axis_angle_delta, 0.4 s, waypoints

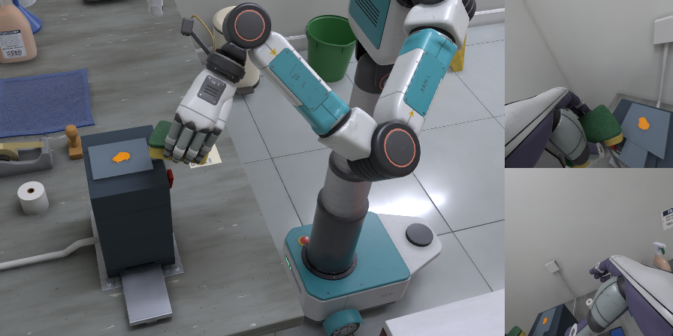R 511 -30 455, 39 81 -43, 91 -41 4, 93, tips 15 -10 122, 21 103 119, 4 105 123, -13 105 119, -28 101 98. L 579 343 324, 33 -9 -94, -53 -84 -10, 48, tips 17 -13 123, 21 -75 123, 4 -76 123, -13 -70 120, -28 -71 108. Camera 704 1041 1004, -24 -65 -72, -95 30 5

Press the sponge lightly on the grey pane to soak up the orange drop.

right position: 0.0 0.0 0.0; rotation: 0.18 -0.13 0.98 0.1
left position: 7.4 -4.9 0.5; rotation: 0.00 -0.14 -0.99 4.3; gripper: 3.4; thumb: -0.1 -0.5 -0.1; index: 0.0 0.3 0.0; middle: 0.0 0.1 0.0; ring: 0.0 0.3 -0.1; little: 0.0 0.1 0.0
